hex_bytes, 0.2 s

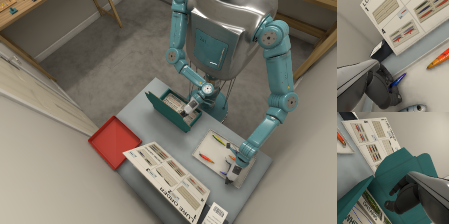R -17 923 374, -55 82 -14, -55 -48 -68, 8, tips 15 30 124, 16 64 126, 6 43 74. L 225 1001 41, -5 99 -10, 44 11 89, 7, tips 18 -31 107, 18 -62 107, 6 -43 74. Base. Camera 1005, -10 91 40, 99 11 0

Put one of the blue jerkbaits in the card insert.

800800800800800800EB2800800800800800800800800800800800800800800800F82800800800802813803800800800800800800
